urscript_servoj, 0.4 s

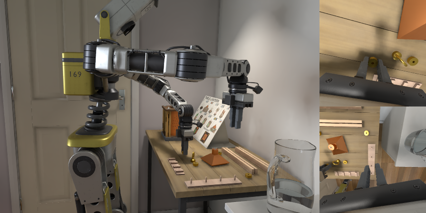R joints 86 26 -87 74 -94 90 25, 535 -138 1015, 0 0 -100, 38 -92 0, 16. L joints 62 36 -97 98 -117 71 76, 390 139 812, 0 0 -100, 16 -99 0, 24. Torso joints 490. Base. Camera 219 -959 1199, 4 99 -14, 100 -4 2
servoj([1.4946, 0.4575, -1.5114, 1.2830, -1.6408, 1.5743, 0.4288]) # right
rq_move(219) # right
servoj([1.0807, 0.6308, -1.6890, 1.7042, -2.0361, 1.2383, 1.3335]) # left
rq_move(200) # left
set_torso([0.490])
set_base([0.000, 0.000, 0.0000])

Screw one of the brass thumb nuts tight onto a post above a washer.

servoj([1.1699, 0.8416, -1.6072, 1.8490, -1.9228, 1.3332, 1.4430]) # left
rq_move(227) # left
set_base([0.000, 0.000, -0.0002])
